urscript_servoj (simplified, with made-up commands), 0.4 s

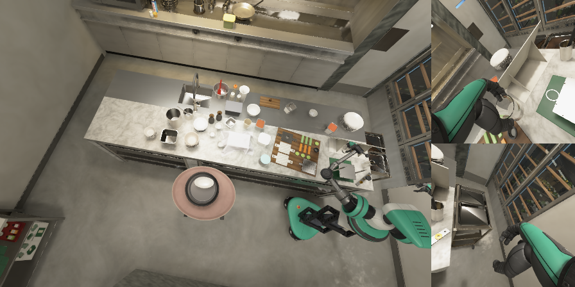R joints 80 78 -61 116 65 -89 56, 461 -361 355, -1 0 -100, 92 -39 -1, 43, tips 15 18 124, 24 76 125, 6 76 125, -10 41 66, -21 39 60. L joints 61 47 -35 92 58 -86 14, 567 275 330, 0 1 -100, -98 21 0, 47, tips 15 -15 125, 24 -77 125, 7 -76 126, -10 -42 56, -22 -42 51. Torso joints 450. Base. Camera -588 1243 1925, 35 12 -93, 45 -89 5
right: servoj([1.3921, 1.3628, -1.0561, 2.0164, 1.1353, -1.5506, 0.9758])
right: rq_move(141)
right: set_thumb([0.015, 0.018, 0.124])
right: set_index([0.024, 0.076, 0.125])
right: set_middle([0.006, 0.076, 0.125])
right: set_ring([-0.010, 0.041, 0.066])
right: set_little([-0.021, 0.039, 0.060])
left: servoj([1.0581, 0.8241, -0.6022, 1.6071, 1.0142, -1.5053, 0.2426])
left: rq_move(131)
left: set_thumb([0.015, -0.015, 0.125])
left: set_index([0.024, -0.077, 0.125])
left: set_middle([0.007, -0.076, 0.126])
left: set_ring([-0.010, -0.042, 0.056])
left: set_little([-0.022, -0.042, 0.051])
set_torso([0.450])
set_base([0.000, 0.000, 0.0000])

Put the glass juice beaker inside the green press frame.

right: servoj([1.3919, 1.3639, -1.0558, 2.0166, 1.1367, -1.5495, 0.9755])
right: set_thumb([0.015, 0.018, 0.125])
right: set_index([0.024, 0.075, 0.125])
right: set_ring([-0.010, 0.040, 0.065])
left: servoj([1.2042, 0.5824, -0.6690, 1.4063, 1.0894, -1.5115, -0.0167])
left: rq_move(171)
left: set_thumb([0.016, -0.033, 0.122])
left: set_index([0.023, -0.069, 0.124])
left: set_middle([0.006, -0.066, 0.123])
left: set_little([-0.021, -0.042, 0.051])
set_base([0.000, 0.000, -0.0001])
